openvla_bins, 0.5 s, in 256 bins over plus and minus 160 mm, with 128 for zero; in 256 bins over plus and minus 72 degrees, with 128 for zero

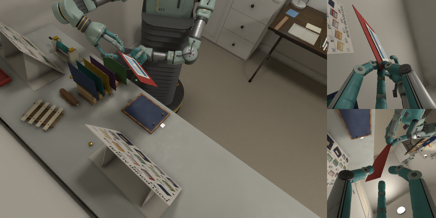R -188 -247 874, 74 50 46, 66 -69 -31, 38, tips 0 -28 147, 23 14 146, -23 14 146. L -139 -237 983, -5 37 -93, 68 -67 -31, 0, tips 0 7 146, 5 -4 146, -5 -4 145. Base. Camera 968, 12 -56 -82

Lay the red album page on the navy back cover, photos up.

110 120 120 129 128 129 71 128 128 128 128 128 128 128 128 128 128 128 128 128 128 128 58 127 128 128 128 129 127 128 128 128 128 128 128
